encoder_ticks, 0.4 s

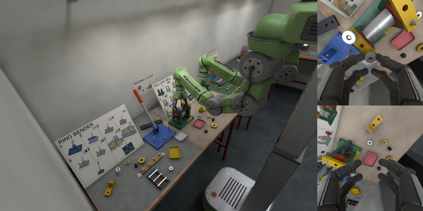R joints -19 -13 59 69 81 -161 -116, 442 -36 201, -8 13 -99, -87 -50 0, 36, tips 18 -26 146, 18 26 147, -18 26 147, -18 -26 146. L joints -10 0 45 66 100 164 160, 488 149 166, -12 11 -99, -68 -73 0, 19, tips 18 18 147, 18 -18 146, -18 -11 145, -18 10 145. Torso joints 838. Base. Camera -63 849 841, 61 -55 -58, -71 -71 -7
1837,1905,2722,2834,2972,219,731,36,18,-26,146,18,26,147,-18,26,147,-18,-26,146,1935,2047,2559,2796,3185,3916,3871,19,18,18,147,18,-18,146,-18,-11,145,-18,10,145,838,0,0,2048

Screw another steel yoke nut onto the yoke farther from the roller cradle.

1837,1905,2722,2833,2972,219,732,36,18,-26,146,18,26,146,-18,25,147,-18,-26,146,1921,2007,2575,2831,3292,3744,3521,2,19,-13,131,18,23,122,-18,20,125,-18,-21,125,838,0,0,2048
